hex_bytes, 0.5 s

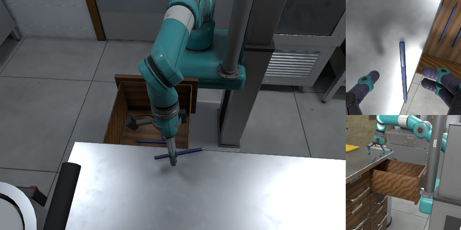R -16 558 315, 5 98 -17, -19 18 97, 59, tips 0 -42 121, 10 30 112, -10 31 112. Camera 1509, -1 80 60, 100 2 0

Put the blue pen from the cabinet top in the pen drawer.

7F47FA87B7FF7FA7E5B6F8008AA78F8007887FE800780800
